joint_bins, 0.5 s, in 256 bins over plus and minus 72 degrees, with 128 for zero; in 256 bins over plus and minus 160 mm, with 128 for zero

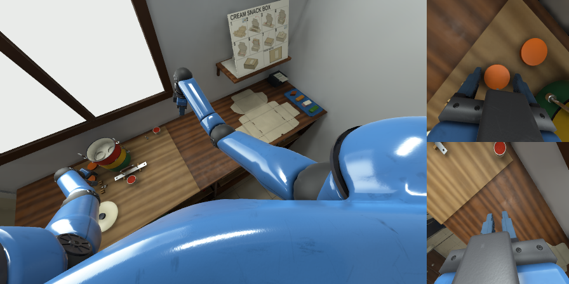R joints -18 48 61 10 -102 -58, 669 15 280, 6 21 -98, 98 -20 1, 20. L joints 46 37 34 0 -51 2, 506 653 30, 24 25 -94, 73 -68 0, 72. Torso joints 784. Base. Camera 94 -17 893, 48 -13 -87, -25 -97 0

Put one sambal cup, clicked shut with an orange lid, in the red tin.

128 128 128 128 128 128 54 128 128 127 128 128 129 126 128 128 128 128
